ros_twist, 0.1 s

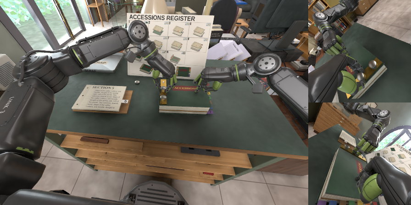R 497 -130 69, 7 35 -93, 19 92 36, 0, tips 21 44 80, 17 50 125, 6 44 75, -10 40 66, -20 34 61. L 487 19 80, 0 1 -100, 18 98 1, 17, tips 14 -33 123, 24 -63 125, 6 -66 124, -10 -40 64, -21 -39 58. Base. Head 7 49. Camera 98 9 428, 65 8 -75, 12 -99 0

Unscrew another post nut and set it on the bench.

right_twist: {linear: {x: 0.000, y: 0.000, z: 0.000}, angular: {x: 0.00, y: 0.00, z: 0.00}}
right_gripper: {position: 0.000}
right_thumb: {thumb_x: 0.000, thumb_y: 0.000, thumb_z: 0.000}
right_index: {index_x: 0.000, index_y: 0.000, index_z: 0.000}
right_middle: {middle_x: 0.000, middle_y: 0.000, middle_z: 0.000}
right_ring: {ring_x: 0.000, ring_y: 0.000, ring_z: 0.000}
right_little: {little_x: 0.000, little_y: 0.000, little_z: 0.000}
left_twist: {linear: {x: -0.002, y: -0.003, z: -0.008}, angular: {x: 0.01, y: 0.02, z: 1.77}}
left_gripper: {position: 0.001}
left_thumb: {thumb_x: 0.000, thumb_y: 0.000, thumb_z: 0.000}
left_index: {index_x: 0.000, index_y: 0.000, index_z: 0.000}
left_middle: {middle_x: 0.000, middle_y: 0.000, middle_z: 0.000}
left_ring: {ring_x: 0.000, ring_y: 0.000, ring_z: -0.022}
left_little: {little_x: 0.001, little_y: -0.010, little_z: -0.007}
cmd_vel: {linear: {x: 0.000, y: 0.000}, angular: {z: 0.00}}
head: {pan: 0.00, tilt: 0.00}
